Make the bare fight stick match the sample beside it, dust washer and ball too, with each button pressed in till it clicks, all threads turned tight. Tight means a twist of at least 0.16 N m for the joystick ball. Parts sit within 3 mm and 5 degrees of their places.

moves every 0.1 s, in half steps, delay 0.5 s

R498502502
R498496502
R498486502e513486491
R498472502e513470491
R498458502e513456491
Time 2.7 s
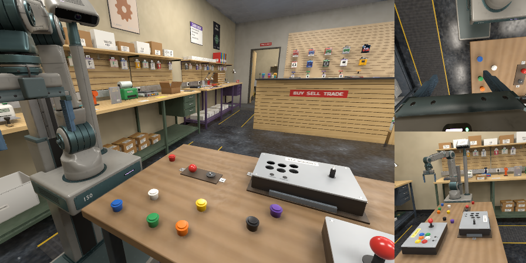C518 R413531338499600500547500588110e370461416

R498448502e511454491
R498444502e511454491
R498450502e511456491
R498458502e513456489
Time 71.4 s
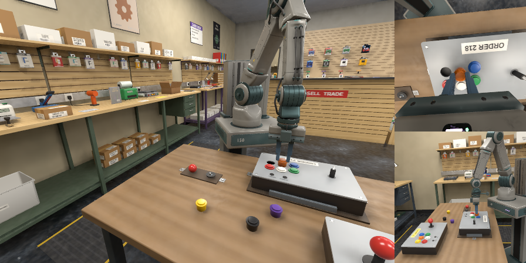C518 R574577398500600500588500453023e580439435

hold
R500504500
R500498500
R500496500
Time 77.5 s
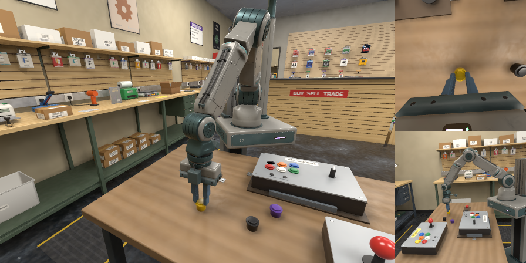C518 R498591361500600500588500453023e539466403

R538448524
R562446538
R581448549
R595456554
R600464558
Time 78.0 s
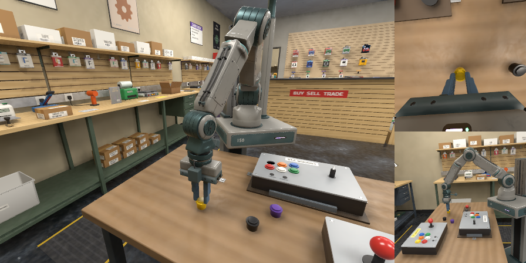C518 R498589361500600500588500453023e540465404

R598470560
R600474560
R600476560
R602480560
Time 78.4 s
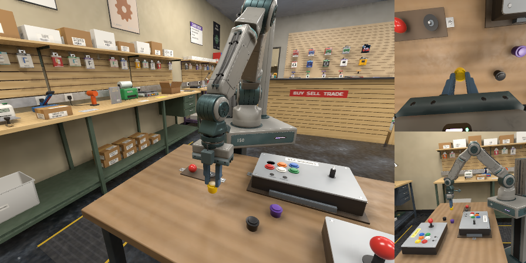C518 R509578368500600500588500453023e548454412

R600482560
R600484558
R596490556
R589496553
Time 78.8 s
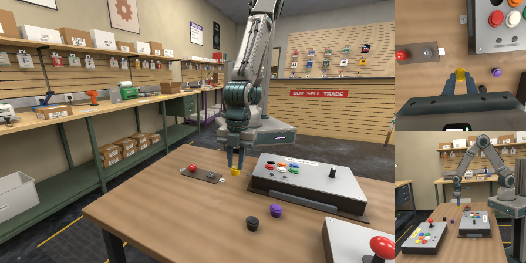C518 R529572380500600500588500453023e559443425

R575506544
R556516533
R533522520
R513522509
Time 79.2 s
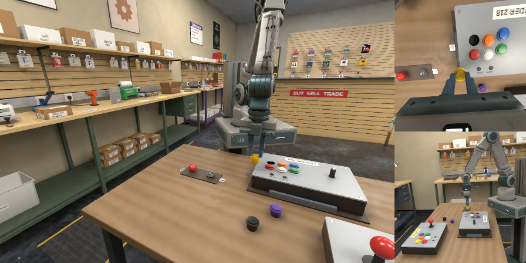C518 R549568393500600500588500453023e567436438

R502514502
hold
hold
R500500500
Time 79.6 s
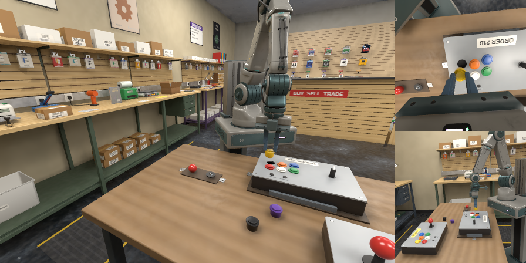C518 R564569402500600500588500453023e571434445

hold
hold
R502510500
R504518500
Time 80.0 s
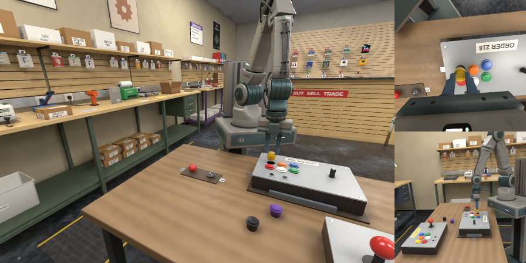C518 R566572403500600500588500453023e573435443

R502524500
R500524500
R500526500
R500526500
R500524500
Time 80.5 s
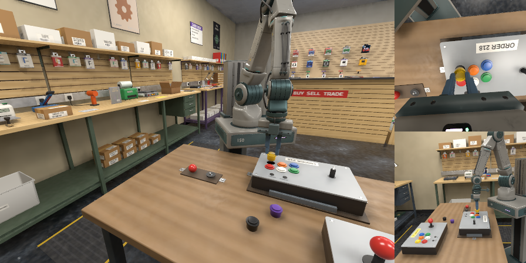C518 R566573403500600500588500453023e573435442

R500518500
R500514500
R500512500
hold
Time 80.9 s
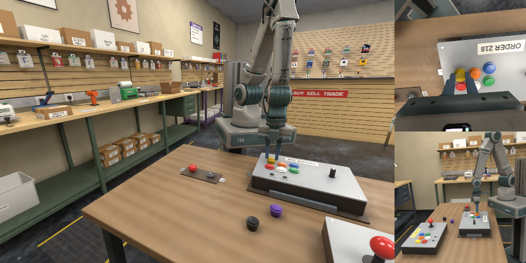C518 R566578403500600500588500453023e573438436

R502510500
R502504500
R502498500
R502496500
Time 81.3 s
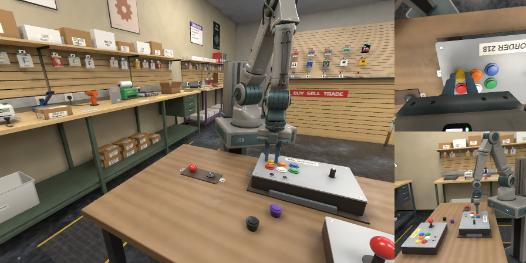C518 R566581403500600500588499453023e572439433

hold
hold
R500500500
hold
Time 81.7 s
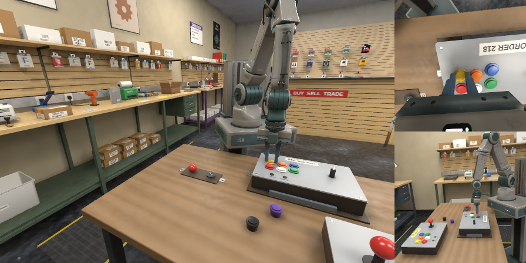C518 R566581403500600500588500453023e573439433

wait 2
R500500500500500500510
R500500500500500500507
R500498500
R500488500
R498474500
R476470501
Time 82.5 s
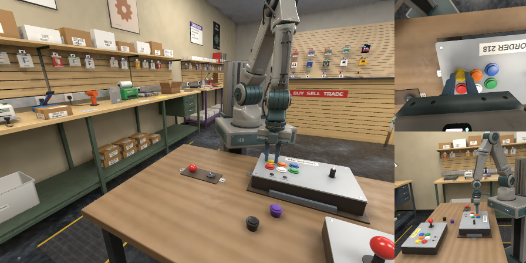C518 R566581403500600500588500453023e573439433

R446472501
R414484501
R394494500
R384502503500500502500
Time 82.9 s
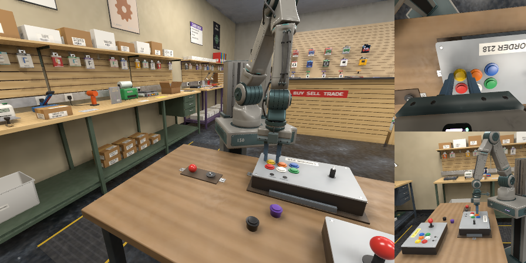C518 R566580403500600500588500453030e573439434

R382508503
R382512503
R384516503
R390520503
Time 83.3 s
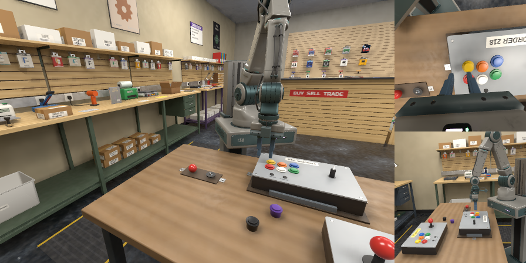C518 R557575403500600500588500453030e568436439

R398526504
R418532503
R438536502
R466534500
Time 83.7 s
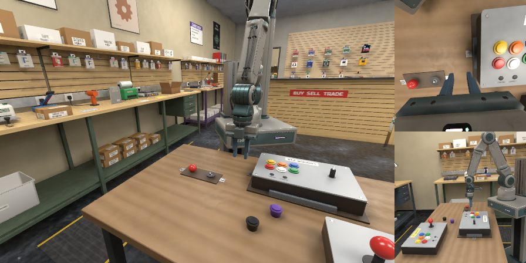C518 R534576403500600500588500453030e556438435

R486528499
R498516500
R500508500
hold
